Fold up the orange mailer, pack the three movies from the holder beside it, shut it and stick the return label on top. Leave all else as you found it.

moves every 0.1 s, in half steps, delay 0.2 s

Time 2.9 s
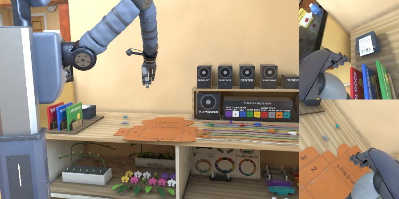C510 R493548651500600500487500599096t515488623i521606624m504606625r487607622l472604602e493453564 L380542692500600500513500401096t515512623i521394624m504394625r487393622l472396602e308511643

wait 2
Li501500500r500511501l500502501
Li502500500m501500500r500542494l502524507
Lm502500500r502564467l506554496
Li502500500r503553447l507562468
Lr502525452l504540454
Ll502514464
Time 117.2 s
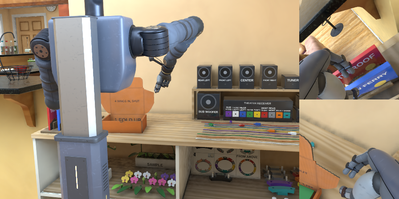C510 R507563704463593505513500599023t515527625i524565625m506566625r490540566l479539560e549479614 L373573698500600500597500477029t515475624i524431626m506432625r490459566l478461560e383561622

L501504499t500496501i500505500m500503501
L500520500t500495501m500504501e515508492
L500536500t500499500i500501500m500500501e526514484
L500544500t501493498i500504499m500503499r500500499l501500499e521516481
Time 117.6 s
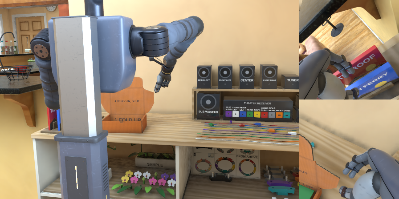C510 R507563704463593505513500599023t515527625i524565625m506566625r490540566l479539560e549479614 L373573698500600500597500477028t515475624i524432626m506432625r490459566l478461560e383561622

L500542500t500499500i500501500m500501500r500501500l501500500e509512484
L500526500t500499500i500501500e502506490
L500510497
hold
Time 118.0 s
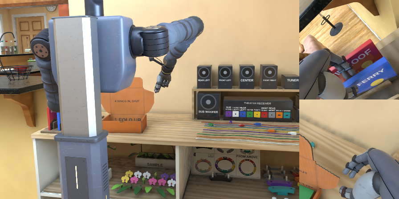C510 R507563704463593505513500599023t515527625i524565625m506566625r490540566l479539560e549479614 L373581698500600500597500476018t515469624i524437625m506435625r490460566l479461559e387564618

Lt500496500i500505500m500505500
Lt500495500m500506500
Lt500495500i500506500m500506500
Lt500495500i500506500m500506500
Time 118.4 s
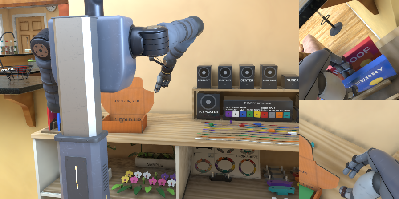C510 R507563704463593505513500599023t515527625i524565625m506566625r490540566l479539560e549479614 L373583698500600500597500477019t515470624i524437626m506436626r490460566l479461560e387564617

Lt500500499i500502500
Lt500493498i499503499m500503498r500499499
Lt501486495i499505497m500505496r500500497l500500497
Lt502480493i499507496m500507495
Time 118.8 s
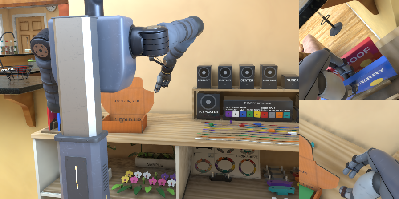C510 R507563704463593505513500599023t515527625i524565625m506566625r490540566l479539560e549479614 L373582698500600500597500477010t515468625i524442626m506442627r490460566l479461560e387564617

Lt502482494r500500497
L500498500i498508497r500500497l501500498
Lr500500497l501499498
Lr500500497l501499498
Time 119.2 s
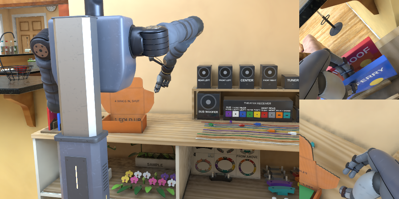C510 R507563704463593505513500599023t515527625i524565625m506566625r490540566l479539560e549479614 L373583698500600500597500477008t515465624i524442625m507442625r490460563l479461557e387564617

Lr500500497l500500498
hold
Lr500499497l500500498
L500494500
L500468500
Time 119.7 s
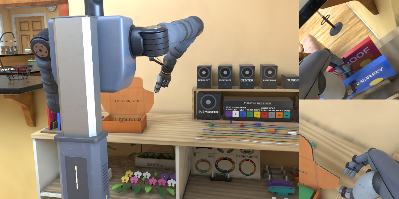C510 R507563704463593505513500599023t515527625i524565625m506566625r490540566l479539560e549479614 L373583698500600500597500477008t515465624i523442625m507442625r491460559l479460554e387564618

L500440500r499499499l500499499
L500426500
L504428499e524484527
L526454493500508500500r500498499l500499499e542496511
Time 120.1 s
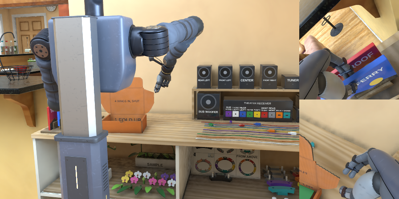C510 R507563704463593505513500599023t515527625i524565625m506566625r490540566l479539560e549479614 L373574698500600500597500477008t515465624i523442625m507442625r490459557l479459552e387563620

L553480487499518501500e540510491
L578490482500528503500e539516478
L592490477503534503500e543518473
L602490473501538501500e543518470
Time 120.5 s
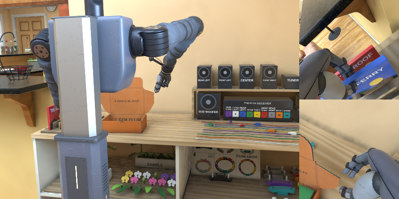C510 R507563704463593505513500599023t515527625i524565625m506566625r490540566l479539560e549479614 L381565696499600500595501468008t515465624i523442625m507442625r490457556l478458551e393562622

L608490471501540501500
L608492471501540501500
L603494475501540501500
L599496482503544503500
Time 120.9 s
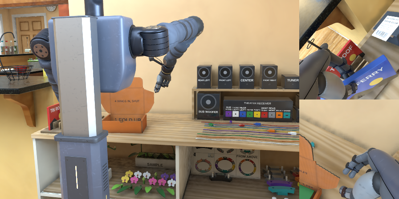C510 R507563704463593505513500599023t515527625i524565625m506566625r490540566l479539560e549479614 L403563690498600502581503442008t515465624i523442625m507442625r490457556l478458551e402565616

L596498487504548502500
L597500491507554502500e502508485
L598500493507558502500e477504499
L595502495507560502500e474502504
